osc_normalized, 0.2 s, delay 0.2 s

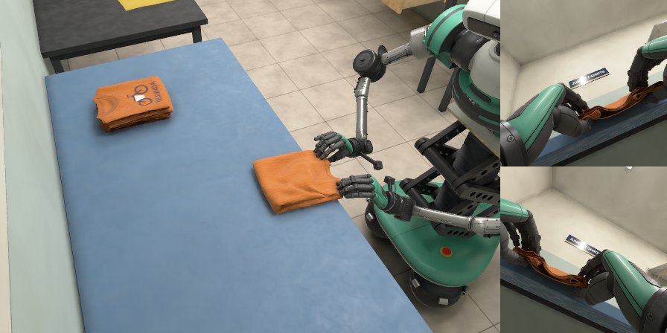R 607 -57 807, 96 27 -9, 9 1 100, 13, tips 15 28 124, 21 58 126, 4 54 125, -12 59 122, -28 90 109. L 612 71 810, 94 -34 -9, -9 1 -100, 11, tips 15 -31 125, 21 -56 126, 4 -58 125, -12 -58 122, -28 -59 109. Base. Camera 1128 727 1753, -23 -64 -73, -94 35 0

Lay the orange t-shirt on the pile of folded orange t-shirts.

[-0.004, 0.001, -0.008, 0.000, 0.000, 0.000, 1.00, 0.000, 0.016, 0.001, 0.000, -0.023, -0.005, 0.000, -0.022, -0.004, 0.000, -0.019, 0.000, 0.000, 0.000, 0.000, -0.003, 0.001, -0.008, 0.000, 0.000, 0.000, 1.00, 0.000, -0.022, -0.002, 0.000, 0.017, 0.000, 0.000, 0.021, -0.002, 0.000, 0.023, -0.002, -0.001, 0.023, 0.000, 0.000, 0.000, 0.000]
